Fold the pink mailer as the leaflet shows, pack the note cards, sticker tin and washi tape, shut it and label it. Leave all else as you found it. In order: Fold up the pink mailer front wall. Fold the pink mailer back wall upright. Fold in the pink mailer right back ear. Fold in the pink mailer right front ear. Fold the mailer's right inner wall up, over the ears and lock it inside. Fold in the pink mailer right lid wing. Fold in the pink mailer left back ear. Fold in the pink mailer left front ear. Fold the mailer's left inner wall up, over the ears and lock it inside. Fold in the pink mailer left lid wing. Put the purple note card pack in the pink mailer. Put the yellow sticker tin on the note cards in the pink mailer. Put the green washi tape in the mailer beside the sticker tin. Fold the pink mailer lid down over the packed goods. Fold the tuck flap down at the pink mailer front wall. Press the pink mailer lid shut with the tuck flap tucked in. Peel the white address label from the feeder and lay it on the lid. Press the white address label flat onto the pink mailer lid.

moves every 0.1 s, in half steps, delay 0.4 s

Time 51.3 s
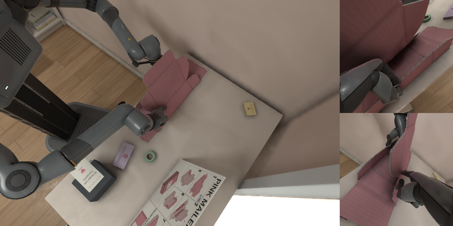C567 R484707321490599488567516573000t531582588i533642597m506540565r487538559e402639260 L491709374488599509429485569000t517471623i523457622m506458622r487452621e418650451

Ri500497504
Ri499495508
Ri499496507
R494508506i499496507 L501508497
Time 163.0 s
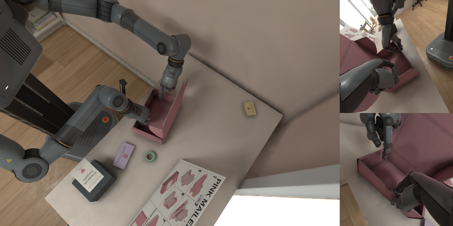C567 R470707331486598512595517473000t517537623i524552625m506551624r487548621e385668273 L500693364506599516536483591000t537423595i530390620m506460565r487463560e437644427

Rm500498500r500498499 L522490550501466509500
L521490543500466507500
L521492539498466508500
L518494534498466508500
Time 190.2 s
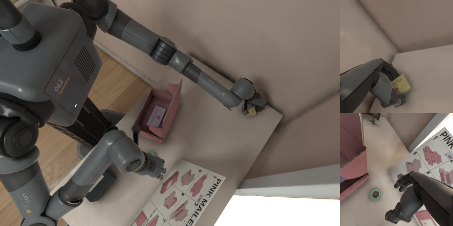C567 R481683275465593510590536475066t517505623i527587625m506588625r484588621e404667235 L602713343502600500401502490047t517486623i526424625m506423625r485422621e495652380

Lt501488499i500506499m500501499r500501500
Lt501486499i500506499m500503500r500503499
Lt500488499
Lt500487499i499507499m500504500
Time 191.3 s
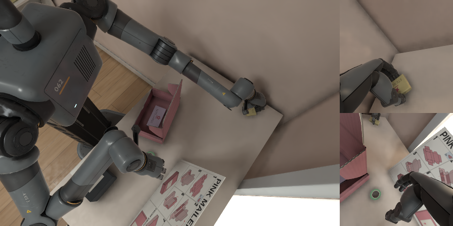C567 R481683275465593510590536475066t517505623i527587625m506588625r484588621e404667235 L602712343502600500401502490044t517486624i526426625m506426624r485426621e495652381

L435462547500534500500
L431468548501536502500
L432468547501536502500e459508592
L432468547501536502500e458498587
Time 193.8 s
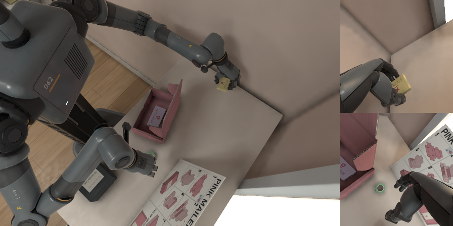C567 R468684278465593510590536476066t517505623i527587625m506588625r484588621e388667239 L560691366501600500408501539044t517486624i526426625m506426624r485426621e461661428

L498498501 B435500502
B437500501
B442500501
B448500501
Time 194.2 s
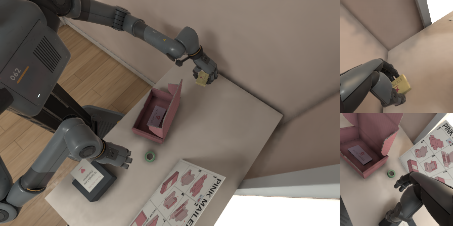C567 R442683286465593509590536476066t517505623i527587625m506588625r484588621e362667246 L534691374501600500408501539044t517486624i526426625m506426624r485426621e434661436

Lt500487498m500504499r500502500 B456500501
B465500501
B476500501
B486500500
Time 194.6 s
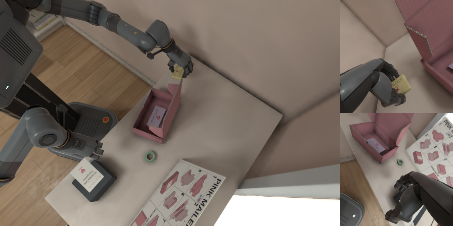C567 R416683294465593509590536476066t517505623i527587625m506588625r484588621e337667253 L507691382501600500408501539044t517486624i526426625m506426624r485426621e409661443

hold
hold
hold
hold
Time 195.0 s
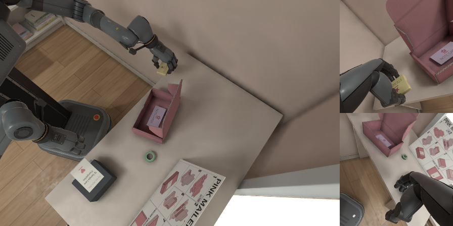C567 R403683297466593509590536477066t517505623i527587625m506588625r484588621e326667256 L494690387502600500408502538043t516486624i526426625m506426624r485426621e397661446

hold
hold
hold
R547508493499498494500 L487500466
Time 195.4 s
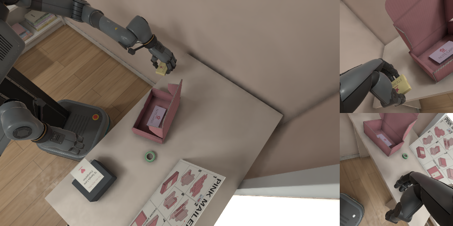C567 R403684297465593509590536477066t517505623i527587625m506588625r484588621e326667256 L494691386501600500408501538043t516486624i526426625m506426624r485426621e397661446

R591516486496496486500 L473500430
R610522482497496483500 L469500416
R610522482496498481500 L469500416
R608520483496498481500 L468498419
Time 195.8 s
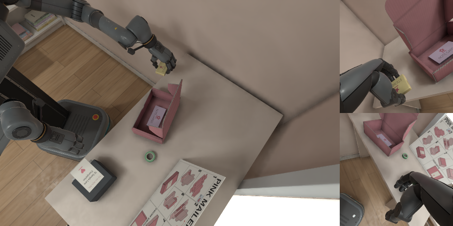C567 R404684297466594509591535477066t517505623i527587625m506588625r484588621e329667256 L493691386501600500408501538043t516486624i526426625m506426624r485426621e398662445

R607518486496496481500 L468500422
R606520484496496481500 L473502423
R602524484496496481500 L483502429
R599528486495498484500 L497504439498500501500
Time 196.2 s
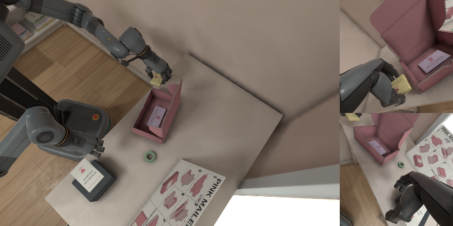C567 R428688293477597506595524478066t517505623i527588625m506588625r484588621e341666257 L487691367501600500408501538043t516486624i526426625m506426624r485426621e399665437

R591532488496498486500 L509506453
R589534489497498488500 L518508459
R586536489497498488500 L523508461
R586536489499500487500 L527508463
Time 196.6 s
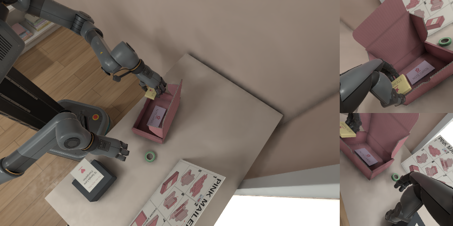C567 R451693290488599502597512481066t517505623i527588625m506588625r484588621e353665261 L482691351501600500408501538043t516486624i526426625m506426624r485426621e402666427

R580534490497500488500 L525506464
R547520493 L516502479499500498500
R515506498 L504500495
R500498500501500497500
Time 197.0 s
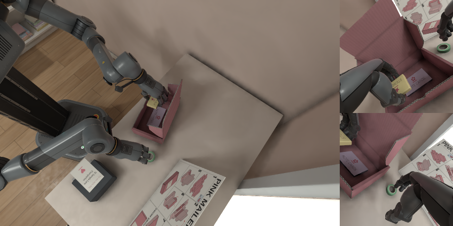C567 R471701287496600501598504482066t517505623i527588625m506588625r484588621e364663267 L486693342501600499408501538043t516486624i526426625m506426624r485426621e406664419

R498498501
R500504500 L500504500t502487498
R504516500 L505524501
R507526500 L508542502
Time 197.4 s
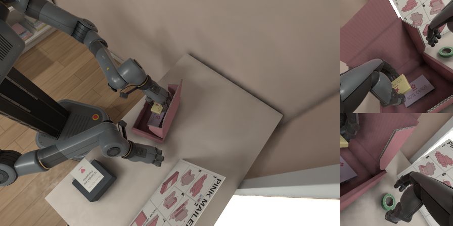C567 R480704286500600500598500482066t517505623i527588625m506588625r484588621e368662270 L489694338501600499408502538043t516486624i526426625m506426624r485426621e407663416

R505528501 L505546501
R502526499e500500500 L501544502
R499526498 L498544501
R501522497 L500540500
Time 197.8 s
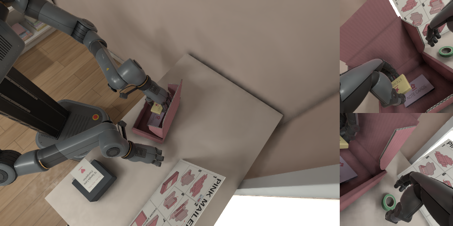C567 R480706286501600500598499482066t517505623i527588625m506588625r484588621e368662271 L490697339501600499408502538043t517486623i526426625m506426624r485426621e407664416

R500514500 L500524500
hold
hold
Lt500487498m500504498
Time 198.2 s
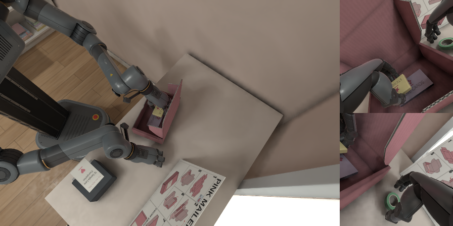C567 R481712286501600500598499482066t517505623i527588625m506588625r484588621e368663271 L490707339501600499408502538043t517486623i526426625m506426624r485426621e405666415

hold
L500504500
L500508500
L500510500
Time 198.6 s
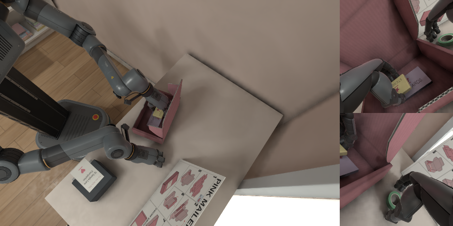C567 R481713286501600500598499482066t517505623i527588625m506588625r484588621e368663272 L490709339502600499408502538043t517486623i526426625m506426624r485426621e404666415

L500500500
hold
hold
hold
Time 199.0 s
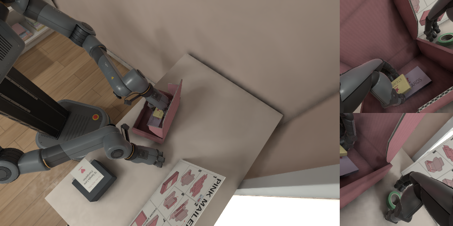C567 R481713286501600500598499482066t517505623i527588625m506588625r484588621e368663272 L490710339502600499408502538043t517486623i526426625m506426624r485426621e404666414

hold
hold
Rt500505500i500497500m500497500r500496500 Lt500491499i500504499m500503499
Rt500510500i499491500m500491500r501491500 L498498501t500497500i500501500m500501500r500501500
Rt500513500i499488500m500488500r501488500 Lt500501500i500499500m500499500r500499500
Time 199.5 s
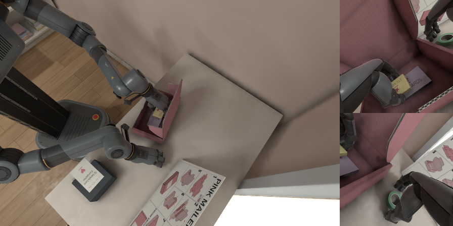C567 R481713286501600500598499482066t517505623i527588625m506588625r484588621e368663272 L490710339502600499408502538043t517486623i526426625m506426624r485426621e404666414

Rt500512500i499488500m500488500r501488500 Lt500501500i500499500m500498500r500498500
Rt500510500i499489500m500489500r501489500 Lt500502500i500498500m500498500r500497500
Rt500504500i500495500m500495500r500495500 Lt500502500i500497500m500497500r500497500
Rt500501499i500499499m500500499r500497500 Lt500504500i501493500m500495500r499493500
Rt501507499i500498499m500500499 Lt500502500m500495500r499493500
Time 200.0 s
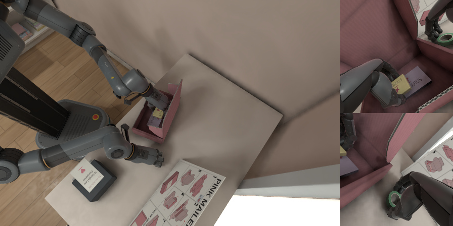C567 R481713286501600500598499482042t517517624i526576625m506576625r485576621e368663272 L490709339502600499408502538047t517488623i526424625m506424624r485425621e404667415

Rt501512498i500496499m500498499 Lt500501500m500496501
Lt500499500r500499500
Rt501512498i499493499m500495499r500498500 L500492500
Ri499492499m500494499r500497500 L498468501
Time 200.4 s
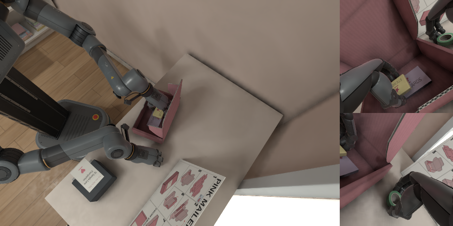C567 R481713286501600500598499482040t517517623i526573624m506575625r485570621e368663272 L490709339502600499408502538055t517491623i527418625m506419624r484418621e404667415

L497444502500498500500
L495432503
L491432508501500502500
L469444525500506504500
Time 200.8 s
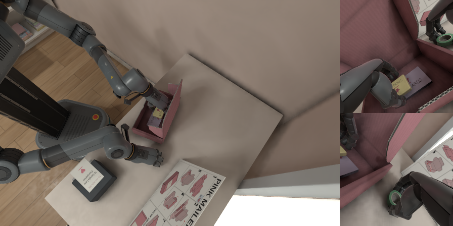C567 R481714286501600500598499482038t517519623i526573625m506575625r486568621e368663272 L490706339502600499408502538056t517490623i527417625m506417625r484417621e405666415

L448458547499510510500
L444470566497512515500
L452478577497514515500
L481488586497516518500
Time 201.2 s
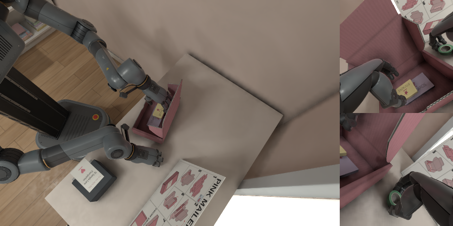C567 R481714286501600500598499482038t517519623i526573625m506574625r486567621e368663272 L486693341501600499408501539056t517490623i527417625m506417625r484417621e405665419

L508494593498518520500
L522496593498518520500
L522498585497514518500
L514496547497508511500
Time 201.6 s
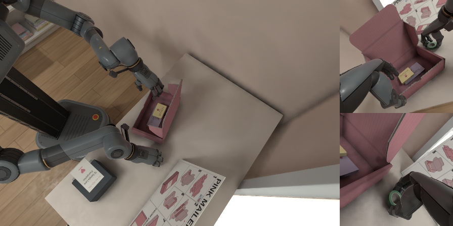C567 R481713286501600500598499482038t517519623i526573625m506574625r486567621e368663272 L477687357489599497413492549056t517490623i527417625m506417625r484417621e400666432

L505498516
hold
hold
hold
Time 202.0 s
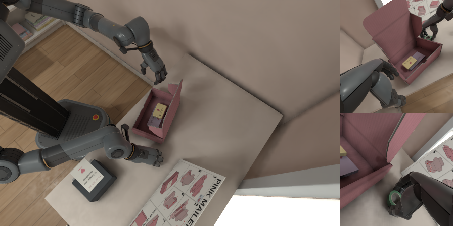C567 R481713286501600500598499482038t517519623i526573625m506574625r486567621e368663272 L480687374477597497420483558056t517490623i527417625m506417625r484417621e401662439

R498496501 Lt500499500i500501500m500501500
R497474502 Lt500493500i499506500m500506500r501506500
R490452503 Lt500487500i499512500m500512500r501512500
R470444513500502500500 Lt500488500i499512500m500512500r501512499
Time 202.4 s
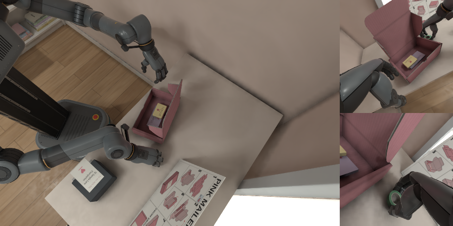C567 R481713286501600500598499482038t517519623i526573625m506574625r486567621e368663272 L480687374477597497420483558056t517490623i527417625m506417625r484417621e402662439

R450446525500504500500 Lt500490500i499511500m500511500r501511499
R435448531500504500500 Lt500493500i500505500m500506500r501506500
R427454538501504502500 Lt500498500i500504500m500504500r500504500
R432458549501506502500 Lt500497500
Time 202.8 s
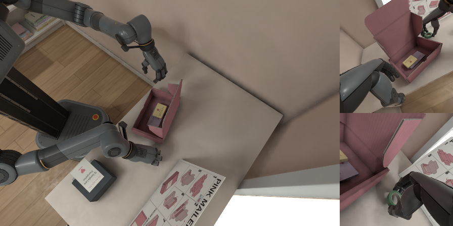C567 R478705288501600500598499481038t517519623i526573625m506574625r486567621e366663269 L480687374477597497420482558035t517479623i526428625m506428625r485428621e402662439

R446462562501508502500 Lt500499500i500502500
R480476577499508503500e520506526
R512488588498508501500 Lt500499500
R534496589500508500500
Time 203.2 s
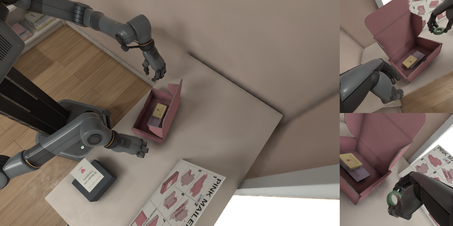C567 R463694296502600500597498477038t517519623i526573625m506574625r486567621e357667266 L480687374477597497420483558023t517474623i525434625m506435625r486434621e402662439

R542500584501508502500
R552504569
R563508549500502500500
R574514526499502498500
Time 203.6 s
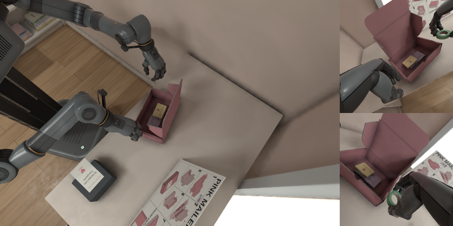C567 R464691314501600500596499471038t517519623i526573625m506574625r486567621e365667275 L480687374477597497420483558021t517472624i525435625m506435625r486434621e402662439

R572518511e547460525
R543510502e529470506
hold
R500500496
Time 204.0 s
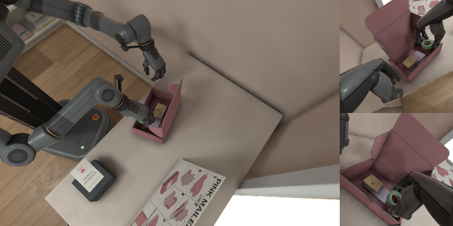C567 R477693325500600499595500468038t517519623i526573625m506574625r486567621e377662288 L480687374477597497420483558021t517472624i525435625m506435625r486434621e402662439

hold
hold
hold
R500500500
